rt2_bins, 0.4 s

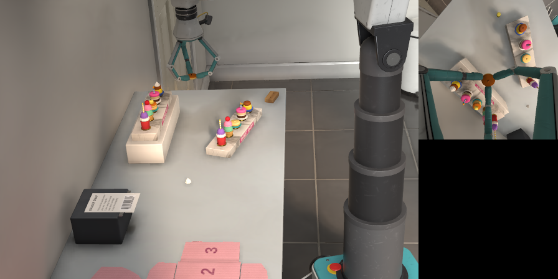R 418 -368 128, 0 0 -100, -12 99 0, 24, tips 0 -19 166, 16 9 167, -16 9 167. Base. Camera 589 1445 964, -10 -87 -49, -99 15 -8

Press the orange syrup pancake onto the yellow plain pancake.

0 78 176 108 128 127 109 242 128 128 128 128 128 128 128 128 128 128 128 128
